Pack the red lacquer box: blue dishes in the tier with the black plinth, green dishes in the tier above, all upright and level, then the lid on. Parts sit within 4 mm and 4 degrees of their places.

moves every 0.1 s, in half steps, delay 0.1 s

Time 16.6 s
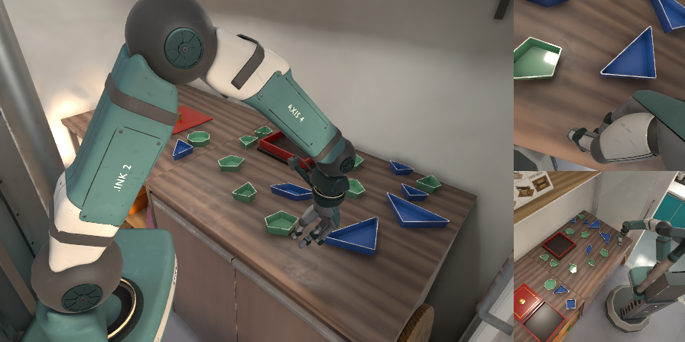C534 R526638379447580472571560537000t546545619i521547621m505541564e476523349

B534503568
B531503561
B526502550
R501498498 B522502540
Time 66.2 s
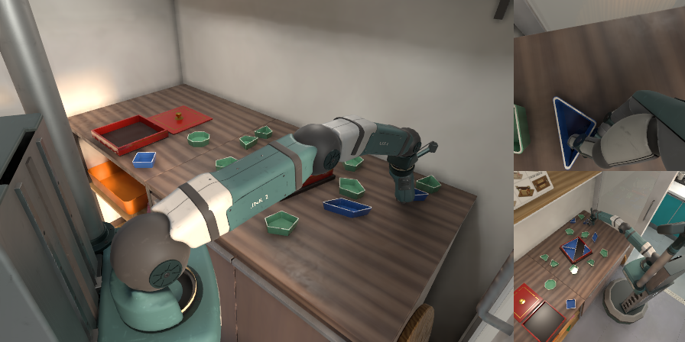C534 R614657454524565572506573432000t541541622i521547621m505541564e527580386

hold
Rt490513496
Rt490515495
Rt491515494
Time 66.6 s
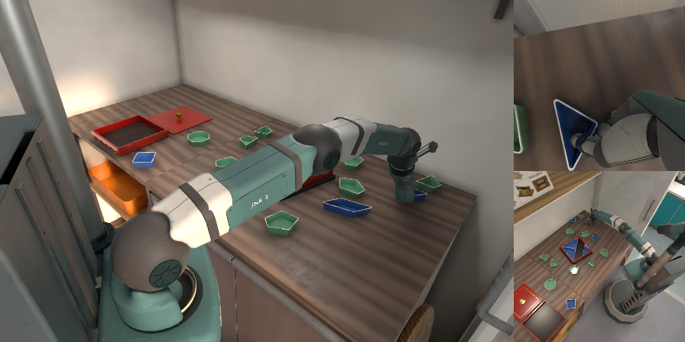C534 R614657454524565572506573432000t537546621i521547621m505541564e527580386

Rt492515493
Ri499497498
Ri499495497
Rt493513494
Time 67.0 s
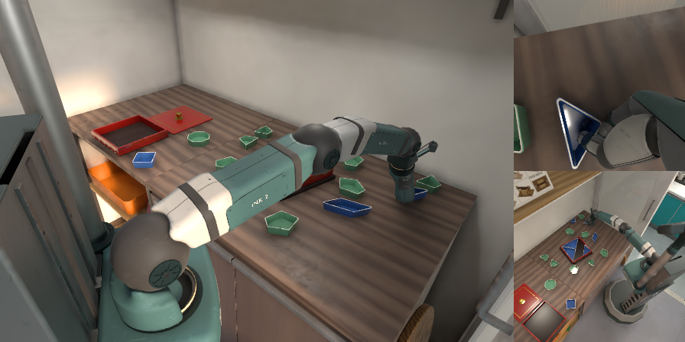C534 R614657454524565572506573432000t534550619i520550622m505541564e527580386

Ri500495498
Rt493512495
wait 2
R500478500
R496452499499498502500
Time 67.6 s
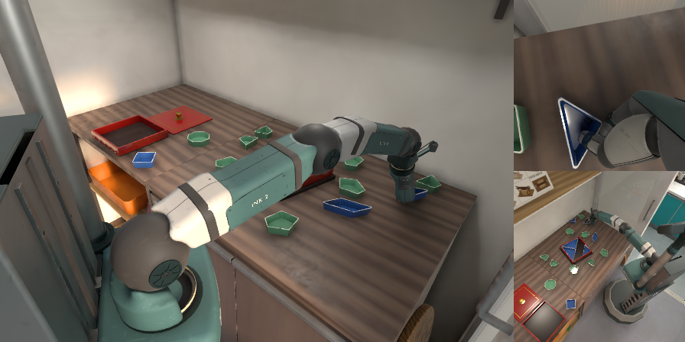C534 R614656454524565572506573432000t534551619i520550622m505541564e527580386

R480420489494488501500
R461412475489472501500
R433436455483450502500
R407472439478430505500
